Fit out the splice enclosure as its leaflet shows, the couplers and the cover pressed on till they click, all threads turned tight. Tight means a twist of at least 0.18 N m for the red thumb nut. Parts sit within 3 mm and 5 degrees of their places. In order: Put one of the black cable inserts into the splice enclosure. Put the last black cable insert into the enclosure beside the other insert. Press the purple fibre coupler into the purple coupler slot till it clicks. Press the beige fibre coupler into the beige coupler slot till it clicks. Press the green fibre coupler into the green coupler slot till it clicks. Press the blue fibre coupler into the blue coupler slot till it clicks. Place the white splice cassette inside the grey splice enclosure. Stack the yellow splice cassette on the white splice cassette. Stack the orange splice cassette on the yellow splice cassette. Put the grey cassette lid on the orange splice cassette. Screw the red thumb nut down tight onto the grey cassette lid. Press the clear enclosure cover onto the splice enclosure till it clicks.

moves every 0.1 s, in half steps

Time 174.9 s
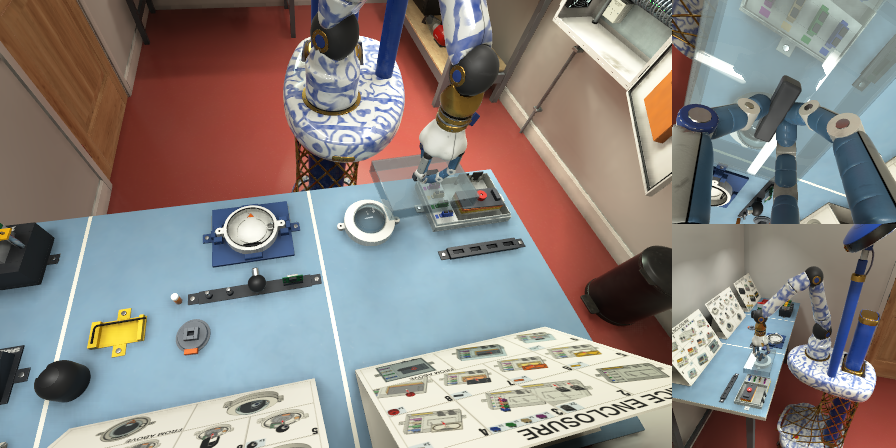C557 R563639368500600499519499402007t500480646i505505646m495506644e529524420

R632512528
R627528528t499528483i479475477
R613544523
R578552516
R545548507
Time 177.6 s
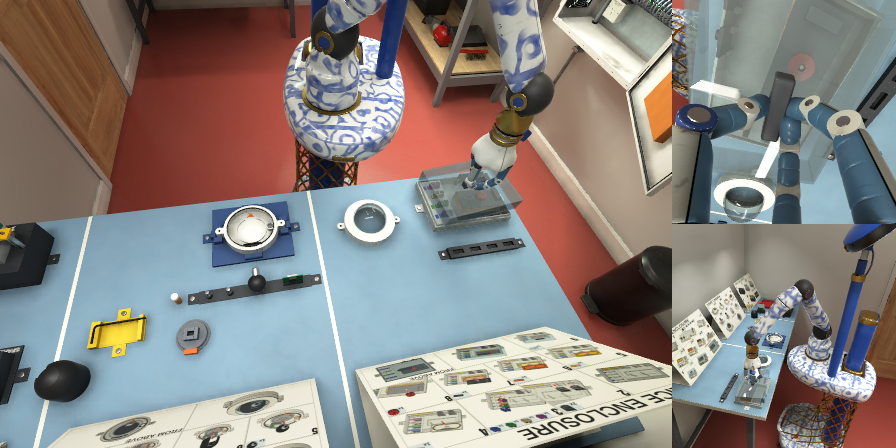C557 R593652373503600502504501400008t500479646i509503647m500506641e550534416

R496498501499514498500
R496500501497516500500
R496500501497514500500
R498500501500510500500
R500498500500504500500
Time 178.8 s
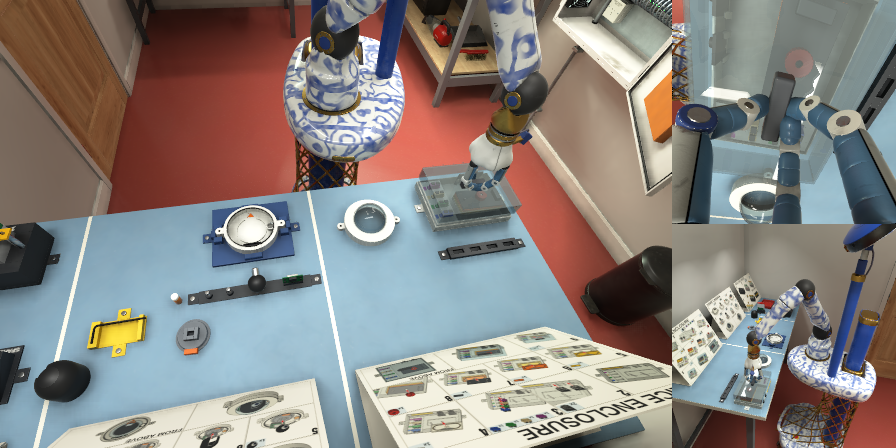C557 R593653374505600499492499400008t500479646i509503647m501506641e550534418

R500510500
R500510500
R500510500
R497510500
R497510500
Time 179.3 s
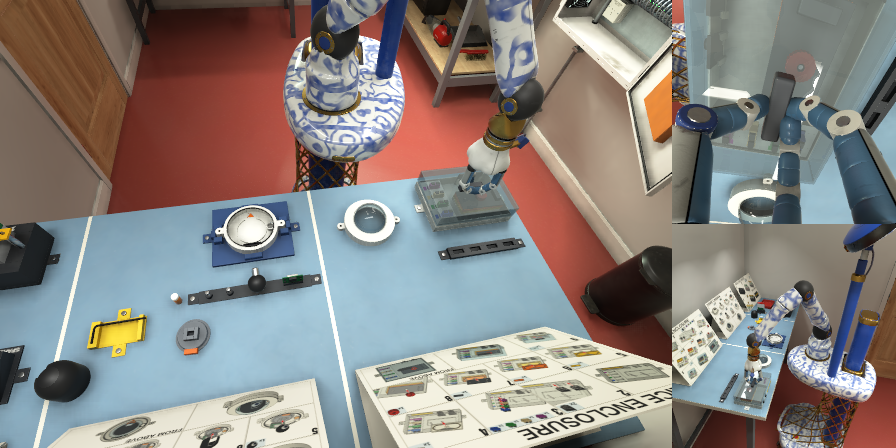C557 R593656374504600499492499400008t500479646i509503647m500506641e551535417

R500508500
R500506500
R500498500
hold
hold
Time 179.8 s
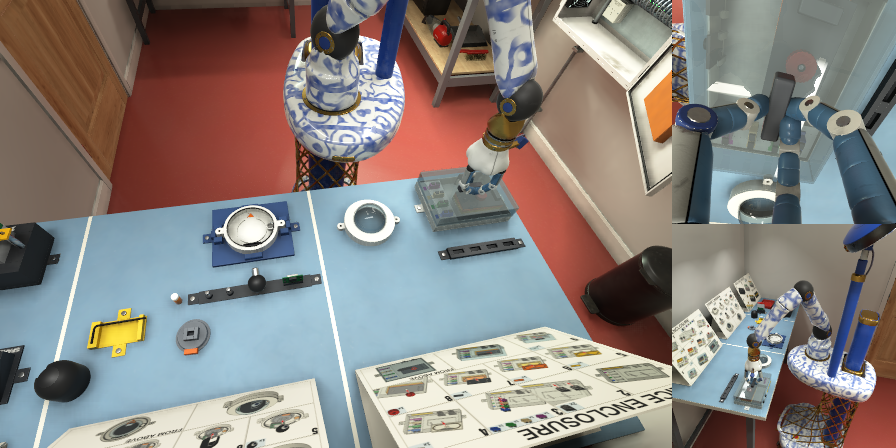C557 R593656374505600499492499400008t500479646i509503647m500506641e551535417

hold
Rt499529483i474480478
hold
R500500500
R500504500
R500508500
R500512500
R500518500
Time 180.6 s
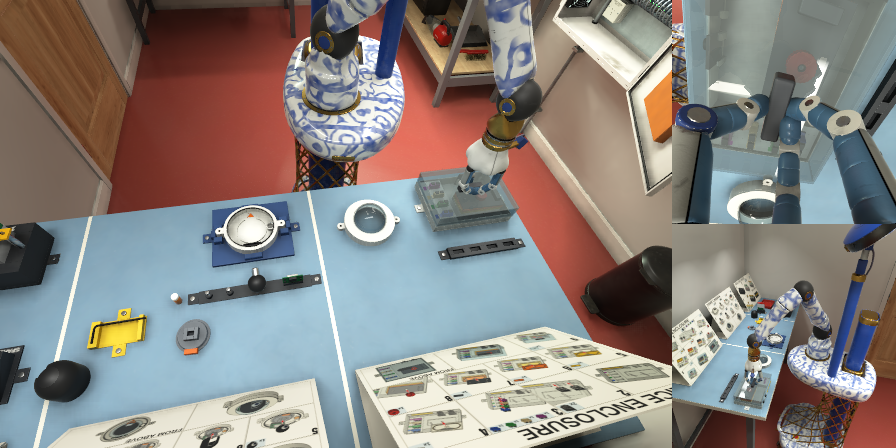C557 R593656374505600499492499400008t500479646i509503647m500506641e552535416

R500522500
R500526500t500527485i467483471
R502530499
R502500499500500500500
R502500499501500502500
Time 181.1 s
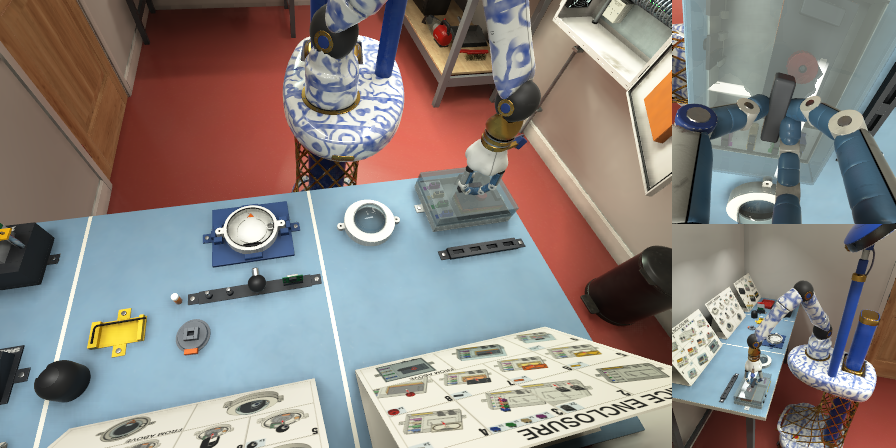C557 R593657374505600499493499400008t500479646i509503646m500506641e551535416

hold
R502500499500502500500
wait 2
Rt500520491i475487482m514488488
Rt500506498i492496496m504496497
Rt500499500i501500500m499500500
R502500499i501501500m499500500
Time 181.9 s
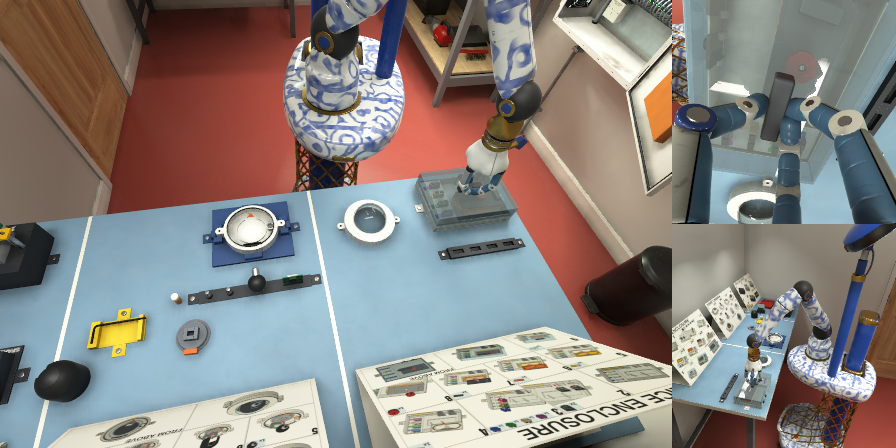C557 R593657374505600499492500400011t500477646i510504647m499507642e551535416

Rt500499500i501501500m499500500
Rt500499500i502501500m498501500
Rt500494499i507504499m491503501
Rt500489499i513509499m483506503
Rt500490500i512508500m482505504
Rt500497501m487504503
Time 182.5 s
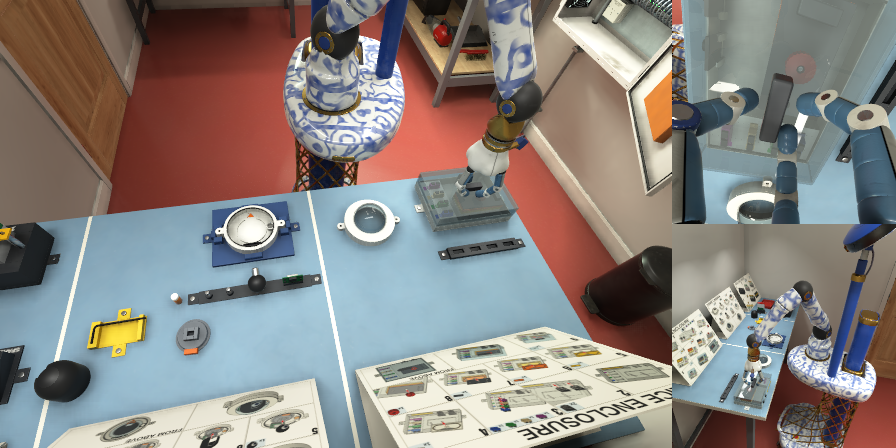C557 R593657374505600499492500400035t500466646i521511646m484512645e551535416

R498500501501500502500t500502501m492502502
Rt500505500m495501501
Ri500501500
Rt500506498i492496497m505496498
Rt500515495i480489491m516489492
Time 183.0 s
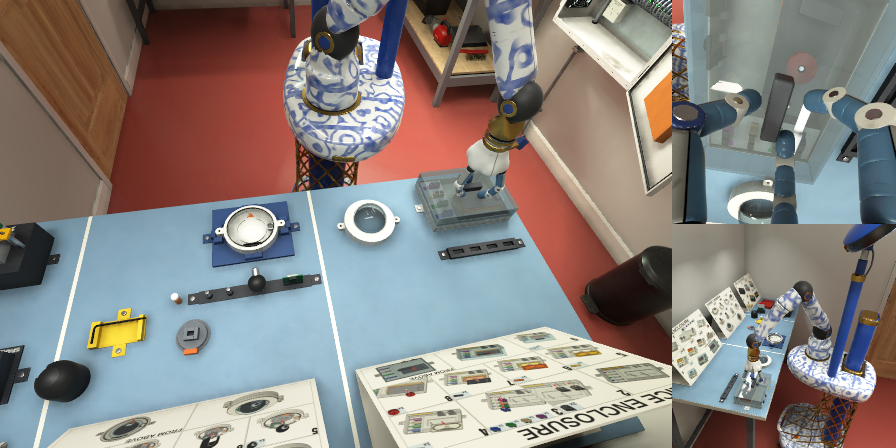C557 R593657374504600500492500400036t500471646i522513646m479513645e552536416

Rt500501501i502501501m496501502
R501488502t500496502m490504503
R500470500t500494502m486505504
R500444500t500498501i505503501m490503502
R500420500m497501501
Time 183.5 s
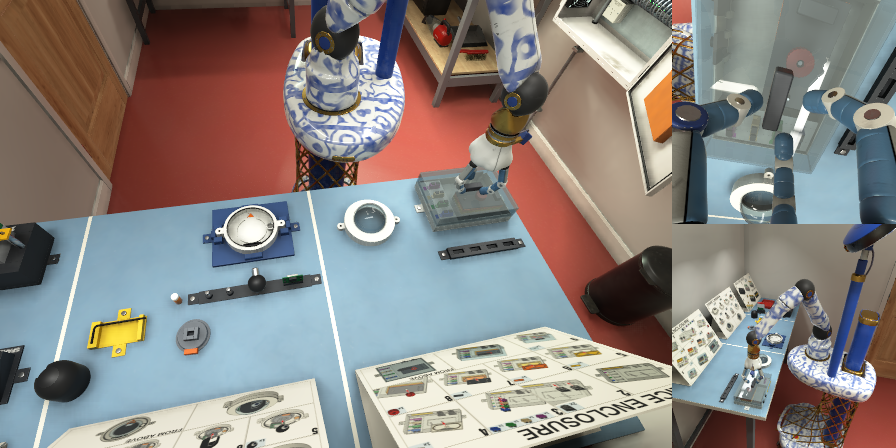C557 R593651374505600500492500400041t500472647i524513647m473515647e549533418

R500406500m502499500
R500404500
R500416500m503499499
R500438500
R500462500
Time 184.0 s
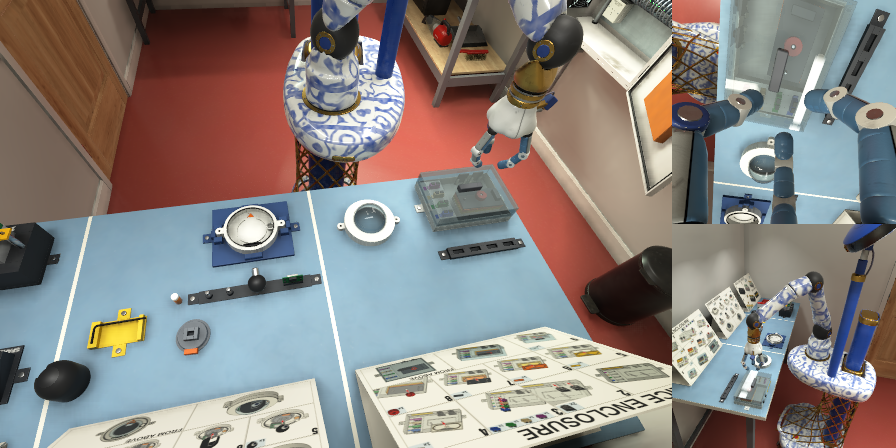C557 R593629374505600500492500400040t500472647i524514646m475514647e539526424

hold
R500496500500500500500
hold
R500500500
hold
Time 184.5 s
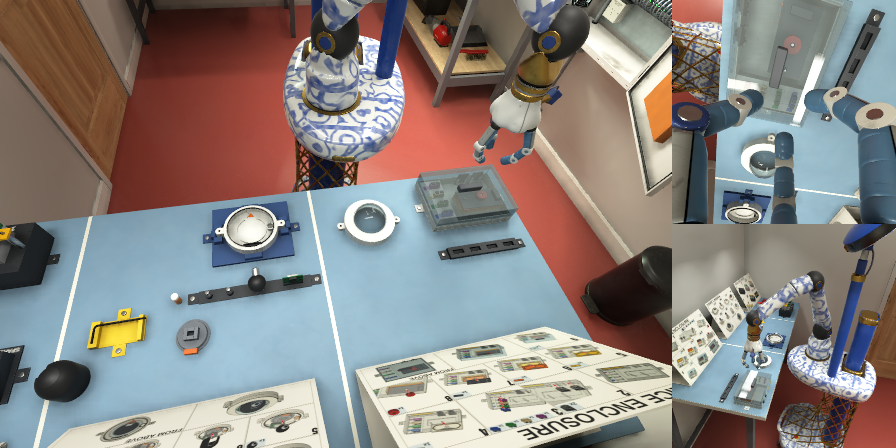C557 R593627374505600500492500400040t500472647i524514646m476514647e538526424

hold
hold
hold
hold
hold
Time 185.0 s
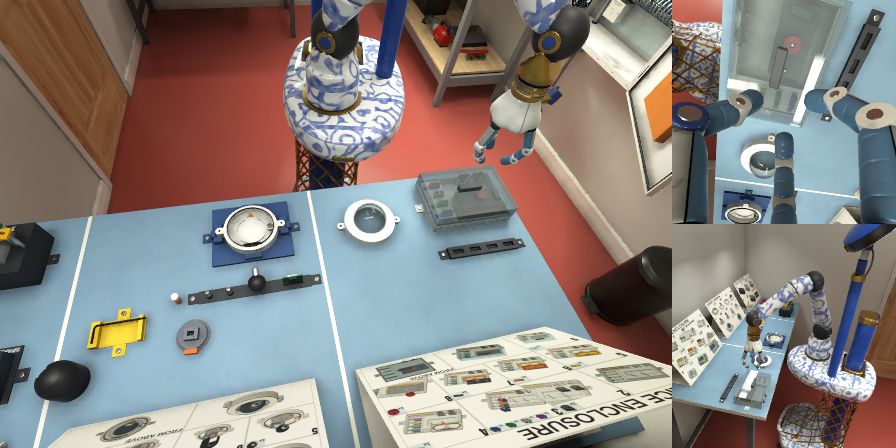C557 R593627374505600500492500400040t500472647i524514646m476514647e538526424

done
